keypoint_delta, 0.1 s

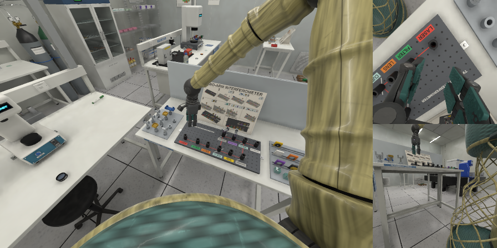R 31 538 561, 0 100 0, -17 0 98, 46. Base. Camera 1557, 0 71 71, 100 0 0

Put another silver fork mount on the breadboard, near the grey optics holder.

R449499505490500499511500501 B500500500
